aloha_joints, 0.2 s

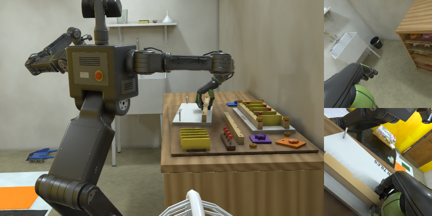R joints 86 73 -95 92 125 -87 -102, 371 -351 53, 0 1 -100, -47 88 1, 16, tips 15 29 125, 22 61 126, 4 60 125, -12 58 122, -27 57 109. L joints 37 79 -4 109 78 -90 20, 427 435 237, 0 0 -100, -100 0 0, 96, tips 15 12 123, 21 -106 124, 4 -106 125, -13 -107 122, -28 -104 102. Torso joints 407. Base. Camera -1314 -1103 445, 84 50 -21, 51 -86 -3
[0.646, 1.383, -0.075, 1.909, 1.370, -1.564, 0.347, 1.00, 0.015, 0.012, 0.123, 0.021, -0.106, 0.124, 0.004, -0.106, 0.125, -0.013, -0.107, 0.122, -0.028, -0.104, 0.102, 1.499, 1.269, -1.664, 1.606, 2.189, -1.526, -1.785, 0.17, 0.015, 0.029, 0.125, 0.022, 0.061, 0.126, 0.004, 0.060, 0.125, -0.012, 0.058, 0.122, -0.027, 0.057, 0.109, 0.407, 0.000, 0.000, 0.000]

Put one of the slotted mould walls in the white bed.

[0.646, 1.383, -0.075, 1.909, 1.370, -1.565, 0.347, 1.00, 0.015, 0.012, 0.123, 0.021, -0.106, 0.124, 0.004, -0.106, 0.125, -0.013, -0.107, 0.122, -0.028, -0.104, 0.102, 1.499, 1.268, -1.663, 1.605, 2.188, -1.527, -1.785, 0.22, 0.015, 0.025, 0.125, 0.022, 0.065, 0.126, 0.004, 0.064, 0.125, -0.012, 0.062, 0.122, -0.027, 0.063, 0.109, 0.407, 0.000, 0.000, 0.000]
